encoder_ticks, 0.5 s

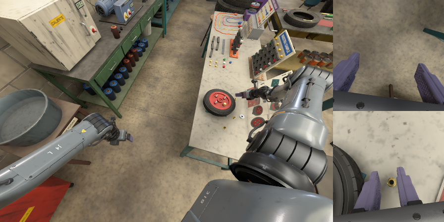R joints -15 91 -82 58 36 10 -45, 157 -862 74, 49 -29 -82, -50 -86 0, 30. L joints 103 2 -130 85 -49 17 -50, 501 16 160, 0 -4 -100, -71 -71 3, 94. Torso joints 504. Base. Camera 205 -47 818, 33 -34 -88, -72 -69 0
1882,3083,1119,2703,2458,2164,1541,30,3224,2073,564,3016,1492,2238,1474,94,504,0,0,2048

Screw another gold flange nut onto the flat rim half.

1897,2982,1133,2568,2461,2229,1505,30,3224,2072,564,3016,1492,2238,1474,94,504,0,0,2048
